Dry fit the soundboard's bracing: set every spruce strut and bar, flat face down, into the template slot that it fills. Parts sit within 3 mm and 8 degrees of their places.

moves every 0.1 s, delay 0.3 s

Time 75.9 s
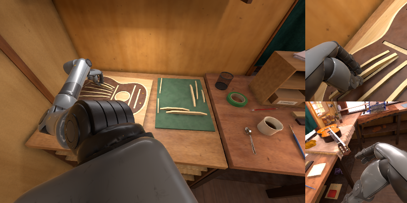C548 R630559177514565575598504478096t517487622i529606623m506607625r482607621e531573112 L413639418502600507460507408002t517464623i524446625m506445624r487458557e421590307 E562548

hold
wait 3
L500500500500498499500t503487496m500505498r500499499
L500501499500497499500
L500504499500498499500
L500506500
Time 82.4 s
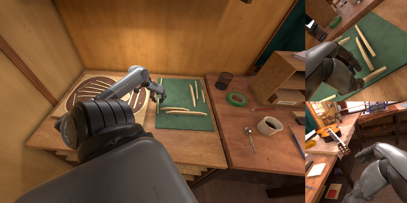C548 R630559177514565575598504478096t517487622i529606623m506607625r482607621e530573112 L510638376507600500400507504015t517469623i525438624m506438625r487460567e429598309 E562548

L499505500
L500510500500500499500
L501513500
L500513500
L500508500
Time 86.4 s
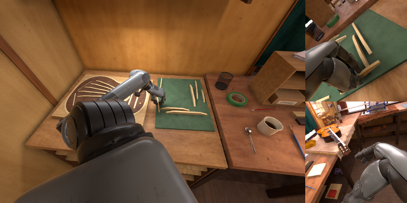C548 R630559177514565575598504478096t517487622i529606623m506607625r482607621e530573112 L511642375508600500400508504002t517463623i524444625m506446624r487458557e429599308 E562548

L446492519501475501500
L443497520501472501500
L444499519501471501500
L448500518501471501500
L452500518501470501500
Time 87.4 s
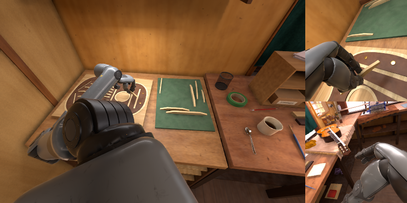C548 R630559177514565575598504478096t517487622i529606623m506607625r482607621e531573112 L466632392504600505430507428002t517463623i524444625m506446624r487458557e420597289 E562548

R500500500 L458500515501470502500
L458500515500471502500
L457500516500471501500
L456500517500470501500
L456500518500470501500
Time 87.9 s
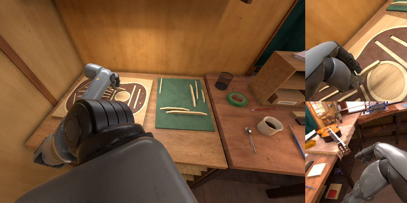C548 R630559177514565575598504478096t517487622i529606623m506607625r482607621e530573112 L442632401500600506478506403002t517463623i524444625m506446624r487458557e423601287 E562548

L455500518500471502500
L452500519500471502500
L449500520500471502500e505492532
L446499521500471501500e504486537
L446500521501472501500
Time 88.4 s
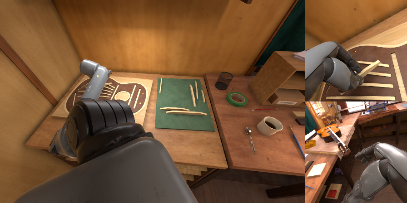C548 R630559177514565575598504478096t517487622i529606623m506607625r482607621e530573112 L417632410497600503533504406002t517463623i524444625m506446624r487458557e428603296 E562548

L450502520500477502500
L458506517500482502500
L468511513500487502500
L480514508500492501500
L492514504
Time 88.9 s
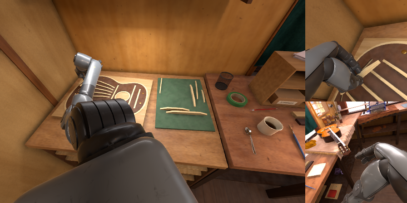C548 R630559177514565575598504478096t517487622i529606623m506607625r482607621e531573112 L389633421496600500575503434002t517463623i524444625m506446624r487458557e431595316 E562548

L499510502
L500504500
L500501499501500501500
hold
hold
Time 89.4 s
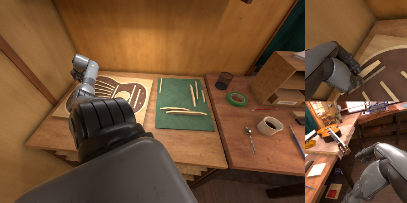C548 R630559177514565575598504478096t517487622i529606623m506607625r482607621e530573112 L379639424496600498583503444002t517463623i524444625m506446624r487458557e435589327 E562548

L503500500499505500500
L505502498499509500500
L503505498
L501506499
L500506501500499500500
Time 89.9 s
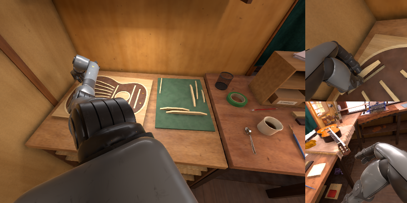C548 R630559177514565575598504478096t517487622i529606623m506607625r482607621e530573112 L380640424495600499581504442002t517463623i524444625m506446624r487458557e435590325 E562548

L499506501500498500500
L500503501
L500501500
L499500500
hold
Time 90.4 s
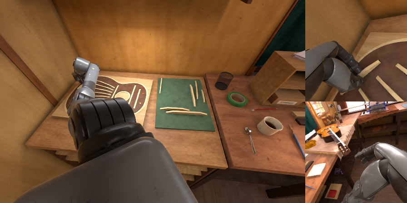C548 R630559177514565575598504478096t517487622i529606623m506607625r482607621e530573112 L380642424494600499579504439002t517463623i524444625m506446624r487458557e435591325 E562548

hold
hold
hold
L501500500t501488496i499507497r500499499
hold
hold
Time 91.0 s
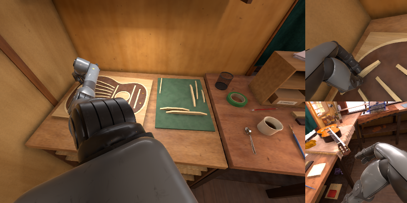C548 R630559177514565575598504478096t517487622i529606623m506607625r482607621e530573112 L380643424495600499580504439002t517463623i524444625m506446624r487458557e435591325 E562548

hold
L499502499501501498500
L498503499503503496500
L498502499503502497500
hold
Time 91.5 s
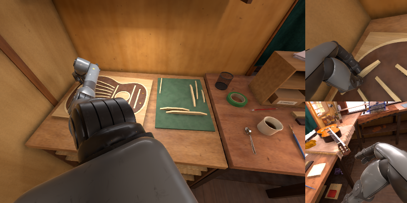C548 R630559177514565575598504478096t517487622i529606623m506607625r482607621e530573112 L380643424495600499579504439002t517463623i524444624m506446624r486457556e435591325 E562548

L500502500501500500500
hold
hold
hold
hold
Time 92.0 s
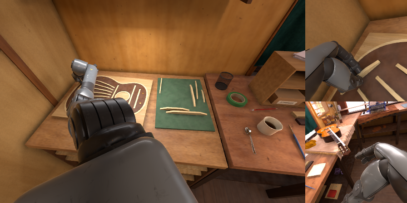C548 R630559177514565575598504478096t517487622i529606623m506607625r482607621e530573112 L380644424498600503578503438002t517463623i524444624m506446624r486457556e434592323 E562548

L499502501
hold
L499503500
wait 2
L499503500
L498503500
hold
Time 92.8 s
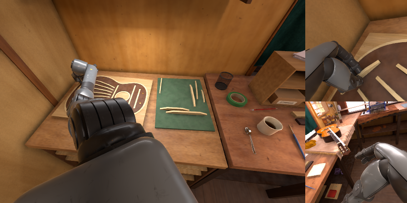C548 R630559177514565575598504478096t517487622i529606623m506607625r482607621e530573112 L379644424498600503578503438002t517464623i524444624m506446624r486457556e434592324 E562548

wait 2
L499503500499500499500t500494498i500503499m500503499
Lt500499500i500501500m500501500
Lt500501500i500499500m500499500
Lt500502500i500499500m500498500
Lt500503500i500498500m500498500
Lt500504500i500497499m500497499
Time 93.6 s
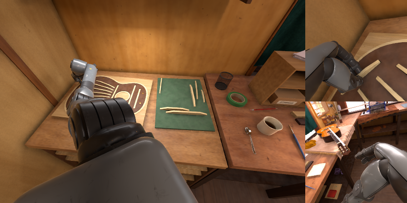C548 R630559177514565575598504478096t517487622i529606623m506607625r482607621e530573112 L379644424499600503578502438003t517464623i524443624m506445625r486457556e434591324 E562548

L500503500t499506500i500496499m500497499
Lt499507501i500497500
L501502500t499507501i500499500
Lt499507501
Lt499507501i500501500
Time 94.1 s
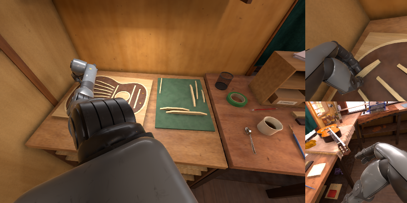C548 R630559177514565575598504478096t517487622i529606623m506607625r482607621e530573112 L379644424499600502578502438008t518465622i525440624m506442624r486457556e434591324 E562548

L500502500
hold
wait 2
L500496500t500505501
L501489500t500505502
L506480500500502500500t500499500i500499500m500497500r500501502
